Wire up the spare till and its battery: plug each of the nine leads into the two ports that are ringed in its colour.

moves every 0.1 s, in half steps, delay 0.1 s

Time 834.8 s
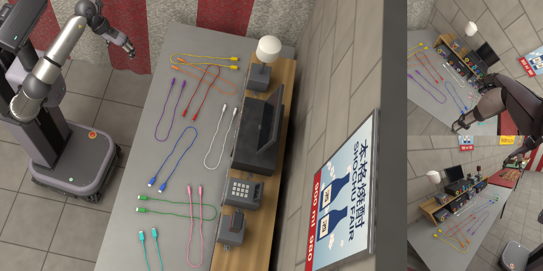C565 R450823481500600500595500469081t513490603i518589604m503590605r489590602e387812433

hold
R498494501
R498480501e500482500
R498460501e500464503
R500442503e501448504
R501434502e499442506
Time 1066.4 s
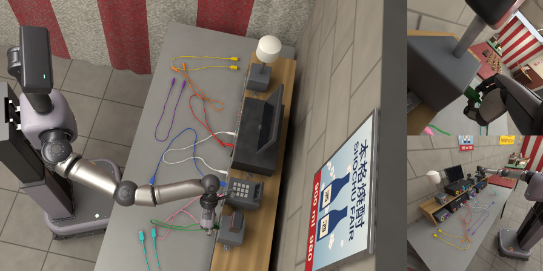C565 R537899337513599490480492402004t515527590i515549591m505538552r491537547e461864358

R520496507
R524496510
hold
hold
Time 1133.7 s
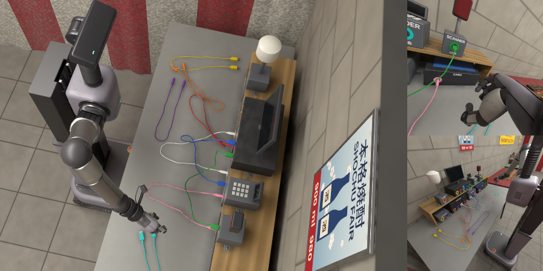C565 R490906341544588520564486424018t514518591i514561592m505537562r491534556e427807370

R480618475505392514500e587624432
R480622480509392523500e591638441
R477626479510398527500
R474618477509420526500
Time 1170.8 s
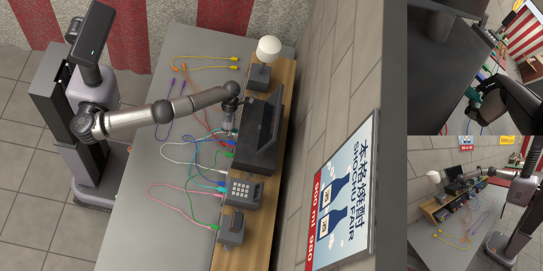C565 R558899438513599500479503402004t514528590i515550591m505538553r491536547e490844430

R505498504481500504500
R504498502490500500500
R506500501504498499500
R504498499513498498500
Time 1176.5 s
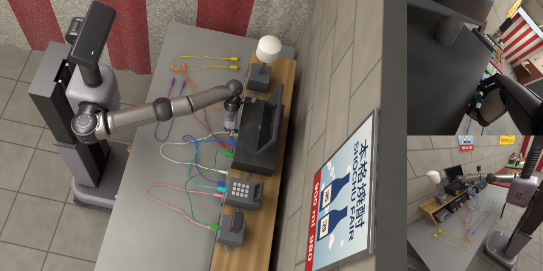C565 R561899437512599495479497402003t512529589i515551591m505538553r491536547e490856437

hold
hold
hold
hold
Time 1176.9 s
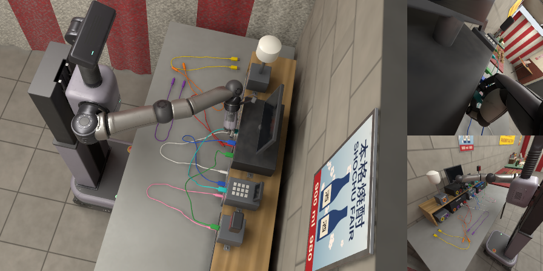C565 R561899438512599496479498402003t512529589i515551591m505538553r491536547e490857436

R503498500
R496498501
hold
R496498501
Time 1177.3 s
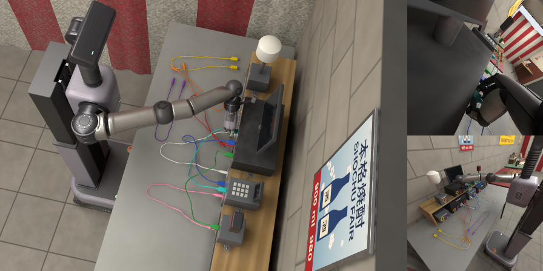C565 R560899438513599496479498402003t513529589i515551591m505538553r491536547e491856432

hold
hold
Rt505522485i506475481
Rt504519488i505478485m500500499r500501499
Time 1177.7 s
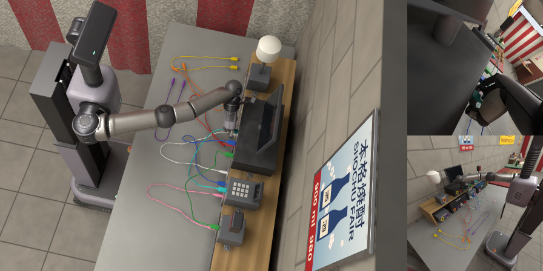C565 R560899438513599496479498402003t513529589i515551591m505538553r491536547e491855430

Rt503515492i504481489m500500498
Rt502511494i503485492
Rt501506498i501492497m500500499
Rt500501500i500499500m500500501r500499501
Rt501500500i500501500
Rt501499499i500502499
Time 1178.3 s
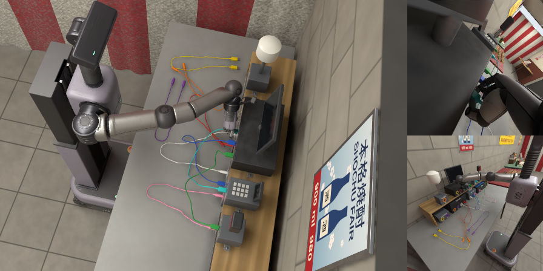C565 R560899437513599496479499402006t513526590i515552592m505538552r491536546e491855430

Rt501497499i500503499m500500501
Rt500493500i499507499m500499503r500499502
Rt500493501i499508500m500498506r500499504
Ri499505500m500498506r500498506
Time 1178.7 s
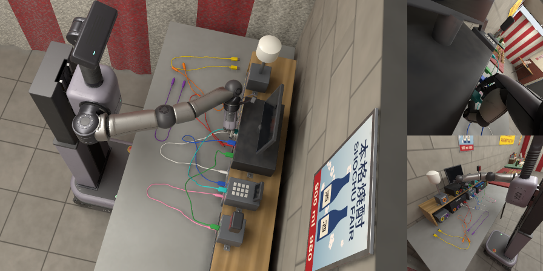C565 R560899438512599496479499402013t513522589i514557591m505538554r491535548e491855430

Ri500501500m500499506r500498505
Rt501500500m500500504r500499504
R496498501499500491500m500501503r500500503
R488496501496498478500
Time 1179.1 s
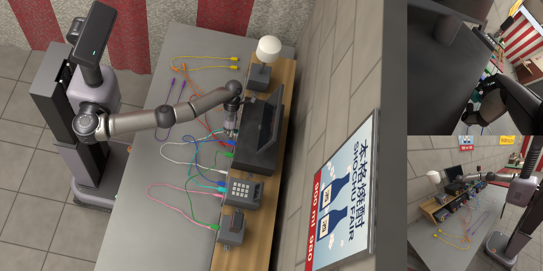C565 R560899438513599496479499402017t514519590i514560591m505536560r491533554e491855430

R481494501494498465500m500501502e508472410
R474494502494498455500e503460409
R466494505494500448500m500500501e494450420
R466496505495500452500e490448443
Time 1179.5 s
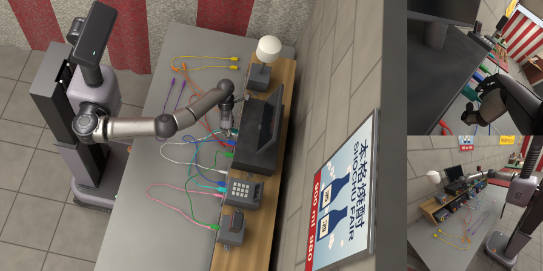C565 R559899438531595493480499402017t514519590i514560591m505537563r491534555e492852419

R474498504495500466500
hold
hold
hold
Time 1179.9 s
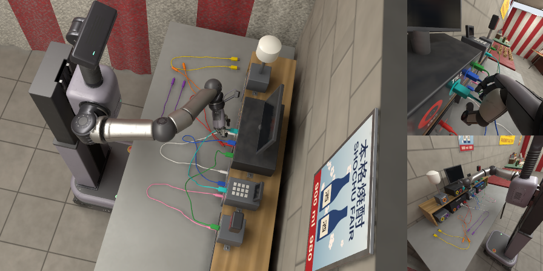C565 R556898438547587490480500402017t514519590i514560591m505537563r491534555e491845412

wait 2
Rt500499500i500501500
hold
R494492502
R485478503e493472498
R468462506e488452494
R444452511e479428491
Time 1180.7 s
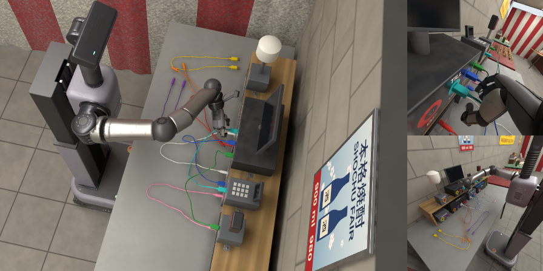C565 R555897438547587490480500402018t514518590i514561591m505537563r491534555e491844412

R419450514e470412492
R401452517500500500500e460398499
R399458517e456400507
R409466517e457416509
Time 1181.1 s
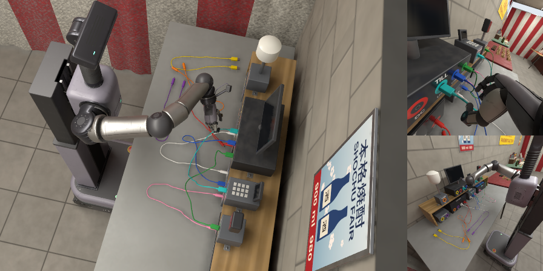C565 R543889441548587491480500402018t514518590i514561591m505537563r491534555e485828411

R429476512
hold
hold
hold
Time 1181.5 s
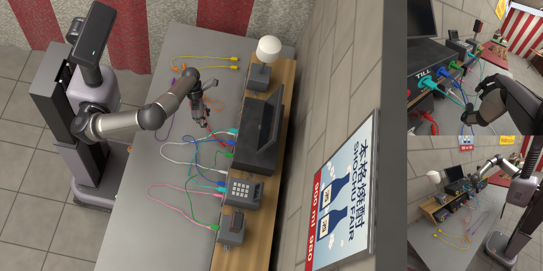C565 R533886443548587490480500402018t514518590i514561591m505537563r491534555e481821412

hold
R498498501
hold
R498498501 B500503502
B501513510
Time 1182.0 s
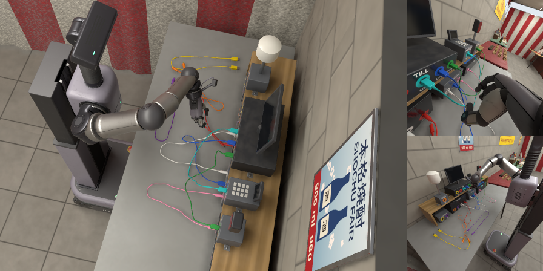C565 R532886443548587490480500402018t514518590i514561591m505537563r491534555e481821412

B502529522
B503544533
B504554540
B504558543
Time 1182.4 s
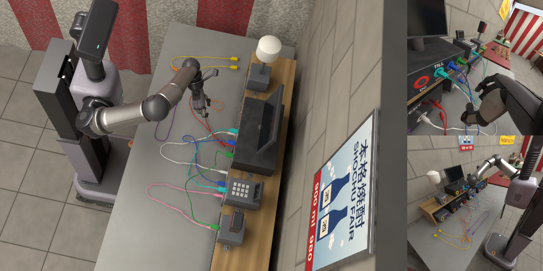C565 R536885459548587494486501401018t514518590i514561591m505537563r491534555e487821426

B504556543
B503550538
B503539530
B502524519
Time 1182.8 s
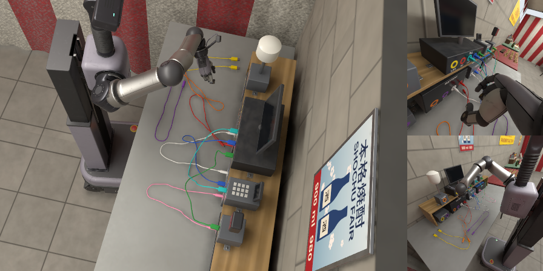C565 R541886498549587499498500400018t514518590i514561591m505537563r491534555e496821458

hold
hold
hold
hold
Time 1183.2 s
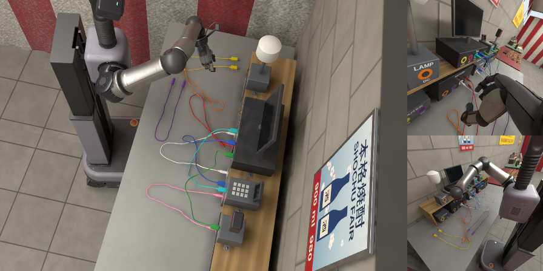C565 R542885507549587501501500400018t514518590i514561591m505537563r491534555e498821466

hold
hold
hold
hold
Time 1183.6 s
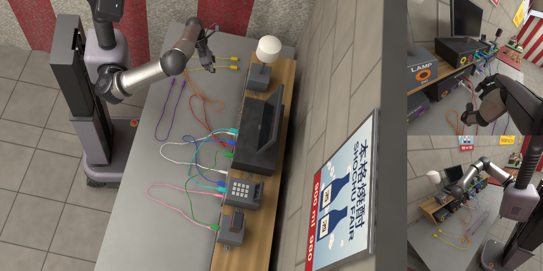C565 R542886508549587501501500400018t514518590i514561591m505537563r491534555e498821466

R493516480500510500500t500505500i500495500
R487536458500522500500
R479566424500540500500
R473588398500554500500i500495500
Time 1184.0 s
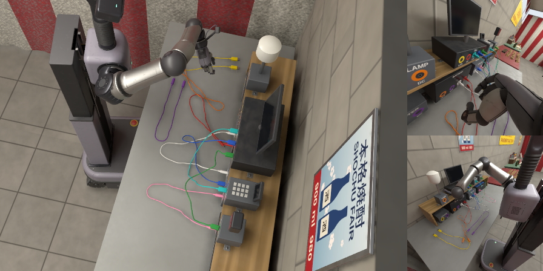C565 R541887506549587499497500400013t514521590i514557591m505537563r491534555e498822466

R466606379500562500500i500495500
R465616374500568500500t500501500
R471630385498570501500t500502500i500495500
R478646405498570501500t500503500i500495500
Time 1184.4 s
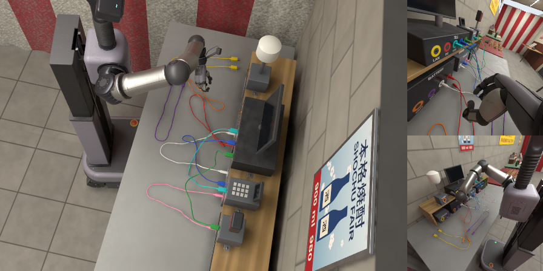C565 R536905486545587483463501407008t514524590i515552592m505537563r491534555e503830457

R487658425498568501500t500504500
R492658439500560500500i500495500
R495636452500544500500t500503500i500495500
R494606465500526500500t500503500i500495500
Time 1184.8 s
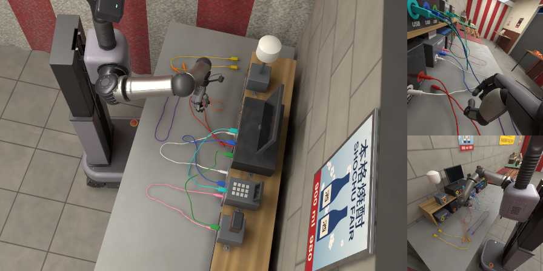C565 R534926474537588469436500424003t514527590i515548592m505537563r491534555e507843456

R494566478t500504500i500496499
Rt500504500i500498499
Rt500504500
Rt500504500
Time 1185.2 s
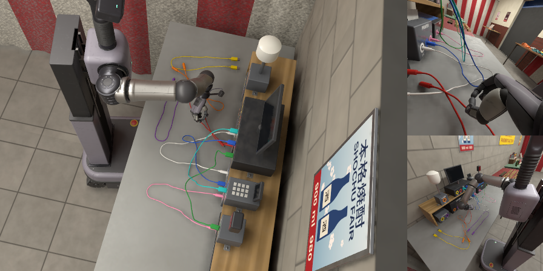C565 R533940469533588465427500431000t514531590i516543592m505537563r491534555e509852456

Rt500504500i500499500
Rt500500499i500499500
R500502500t501502498i501497498m500500498r500500499
R511518492499508498500m500500497r500500498
R521536482499514498500t501505498i501495497
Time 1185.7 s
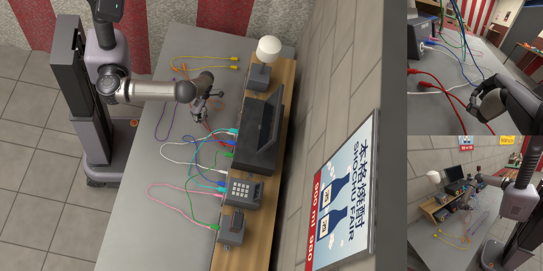C565 R533940469533588465427500431000t514533590i516543592m505537562r491534555e509852456

R525548480500516500500t500502499i500497499m500500497r500500498
R520552483500512500500m500500497r500500498
R510550490i500498499
R504546495r500501498
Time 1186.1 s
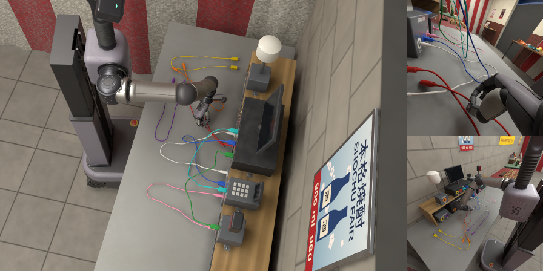C565 R536946466530588462422500437000t514533590i516542591m505537559r491534553e509859457

R499542498
R498538501t501508496i501493496
R498526501t503514492i503488491m500500499r500500499
Rt503516490i503486489m500500498r500501498
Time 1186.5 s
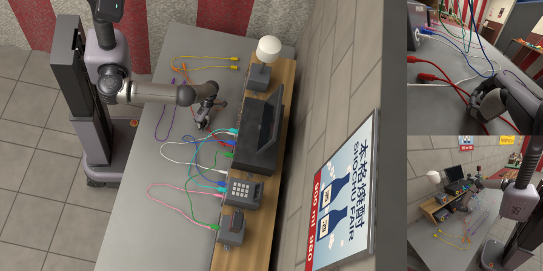C565 R537953465530587462422500438000t514533590i516542591m506537557r491535551e509864458

R498506501
Rm500500498r500501498
Ri503487490m500500498r500501498
Rm500500498
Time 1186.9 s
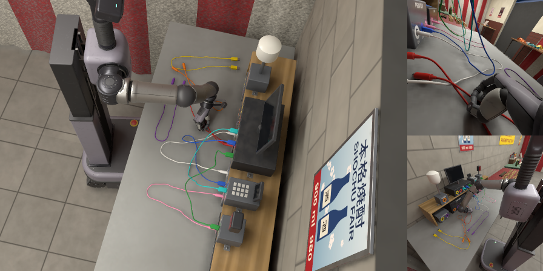C565 R537955465530587462422500438000t514534590i517541591m506537555r491536548e509866459

R495504504m500501498
R484504509
R470504517
R456504525
R447504529
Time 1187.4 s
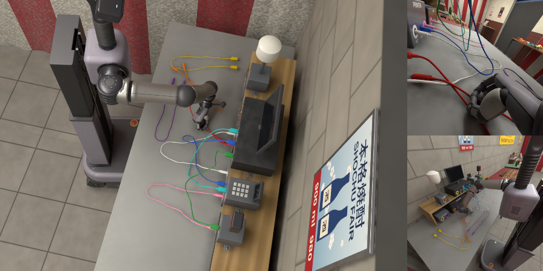C565 R535955466531587462422500438000t514534590i516541591m506538553r491536547e509865459

R442504530500496500500
R440504529500494500500
R438504528500488500500
R434502526501484502500
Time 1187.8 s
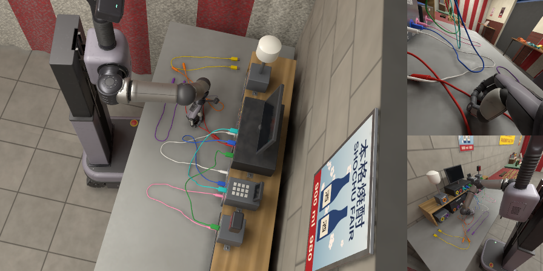C565 R527955471532587462423500436000t514534590i516541591m506538553r491536547e509864460

R429502525501476502500
R426504524501472502500
R423504524500468500500
R423504524500466500500
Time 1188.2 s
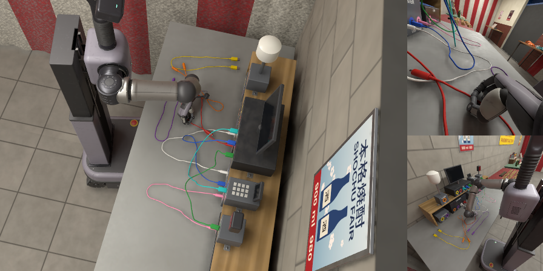C565 R517955475536587467431500427000t514534590i516541591m506538553r491536547e509862462

R427504521500468500500
R433504519501470502500
R451504514
R469504508501488502500
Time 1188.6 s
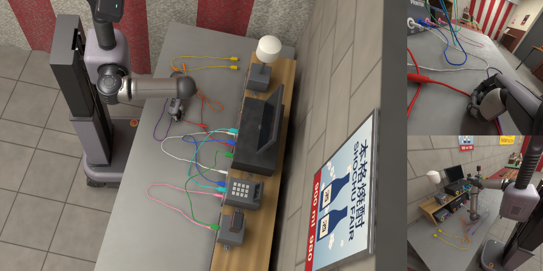C565 R508955478541587473445501417000t514534590i516541591m506538553r491536547e509861466

hold
hold
hold
hold
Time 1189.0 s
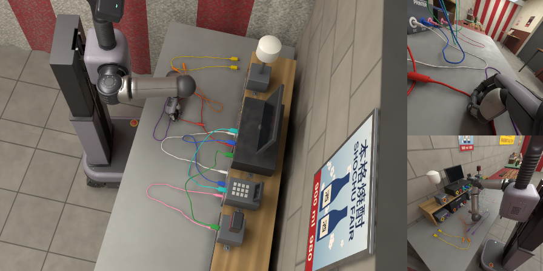C565 R505955479542587475447501415000t514534590i516541591m506538553r491536547e509861467

R484504505
R473504510
R462504513
R459500515
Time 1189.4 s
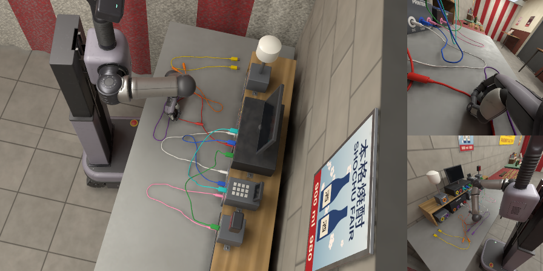C565 R503955480542587475447501415000t514534590i516541591m506538553r491536547e509861468

R468484511498498501500
R484466505498496501500t503515491
R515454494499488498500t502510494i502492494m500500502r500499501
R543452484500480500500t501503498i500499498m500499503r500499504
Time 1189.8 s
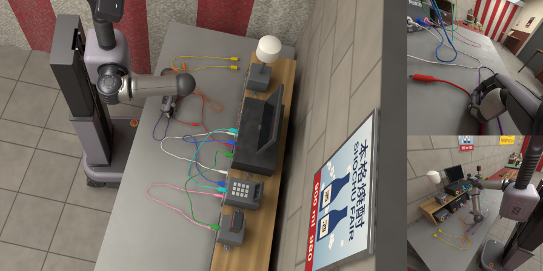C565 R500951481542587475449500414000t514534590i516541591m506538553r491536547e509859469

R564456476500472500500t500490502i498513501m500499508r500498507
R573460471500468500500t501497501i499506501m500499505
R573466471499468498500t501490501i499512501r500499505
R566470474499472498500t500490501i499510500m500500502
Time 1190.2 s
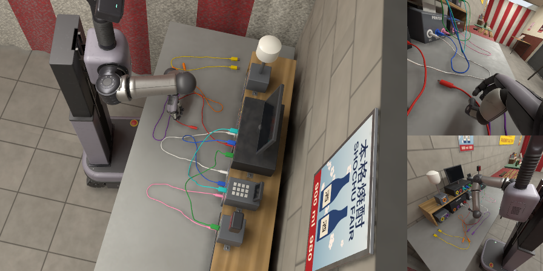C565 R510945477545587483463501407002t514529591i515550592m506537559r491534554e509850464

R544480483499480498500
R526488491t499495500m500500503
Rt500498499
hold
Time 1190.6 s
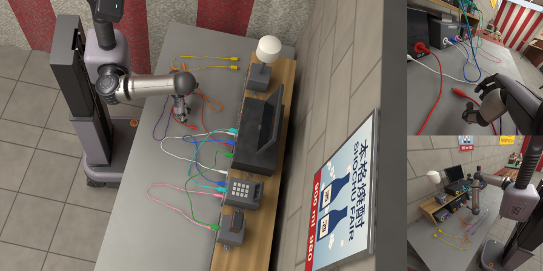C565 R516943475547587486471500404014t514521591i514559592m506537562r491534556e508847462

hold
R498498501
R500500500
R506514488498498501500
R514532475500496503500
R520550463500494503500
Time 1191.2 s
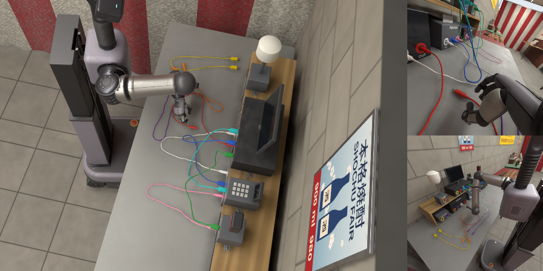C565 R517944474547587486472500404015t514520590i514559592m506537562r491534556e509848461

R522558459501492502500
R518558467
R513550481500496500500
R506534491
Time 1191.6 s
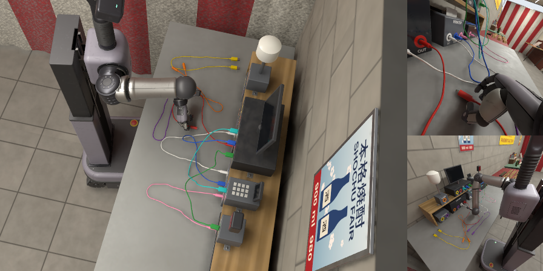C565 R520951468547588488475500403015t514520590i514559592m506537562r491534556e509852460

hold
R500506500
Rt500504500i500496500
Rt500505500
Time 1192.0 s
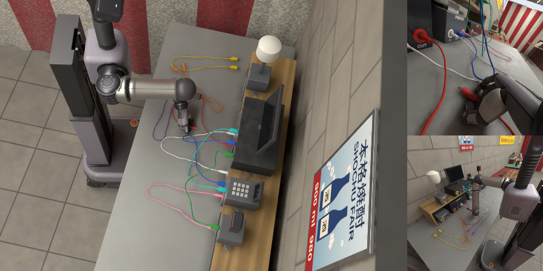C565 R520955467547588488476500403015t515520590i514559591m506537562r491534556e509855460

Ri500496500
Ri501496501
Ri500496501
Rt499502501i500496501
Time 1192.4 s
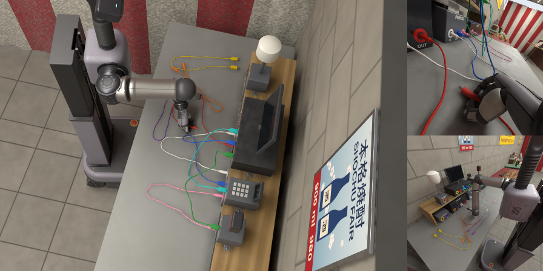C565 R520955467547588488476500403008t515524590i515554591m506537562r491534556e509855460

Rt499502500i500496500
Rt499503500i500495500
Rt499503500
Rt499503500i500501500
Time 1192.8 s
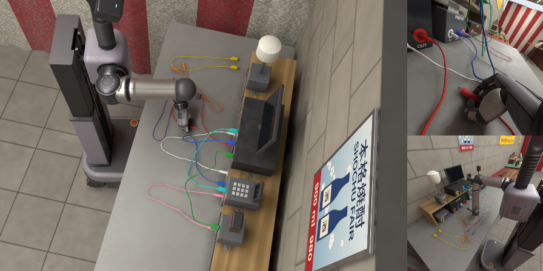C565 R520955467547588488476500403005t515526590i515550591m506537562r491534556e509855460

Rt500502499i501497499m500500499r500500499
Rt500506497i501493497m500500497r500500497
Rt501509496i502490495
Rm500500497
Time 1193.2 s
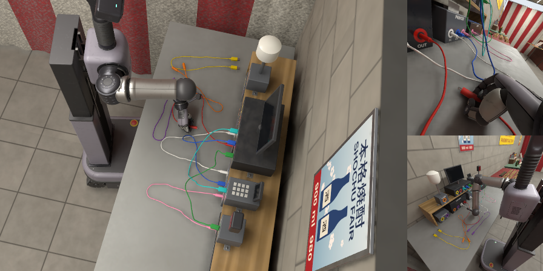C565 R521955467547588488476500403003t515527590i516549591m506537561r491534555e509855460

Rt500509497m500500497r500500498
Rr500500498
Rm500500497r500500498
hold
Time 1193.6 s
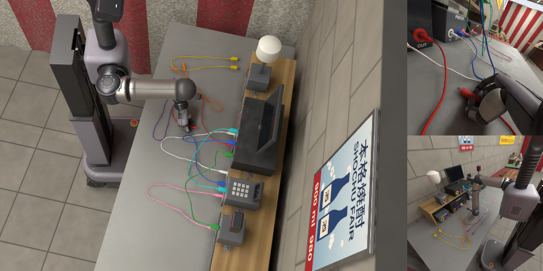C565 R521955467547588488476500403002t516528589i516548591m506537558r491534552e509855460

Ri501491496m500500497r500500498
R498498501t500511495i501489494
R498480501t502519489i503482488m500501498r500501498
R500458500t503525483i504478481e497470482
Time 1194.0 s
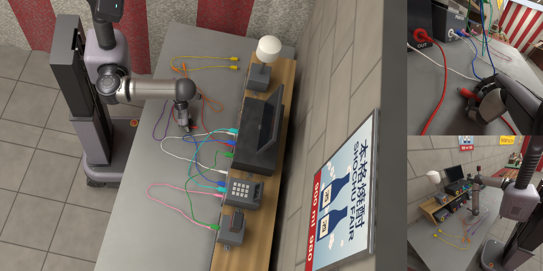C565 R521955467547588488476500403002t515528590i517548591m506537555r491534550e509855460

R502434499t503524484i503479483m500501499r500501498
R505418496t503520488i503482487m500501498
R513396491500502503500t503516491i503485491r500501498
R523378484501502504500t503512494i502488494
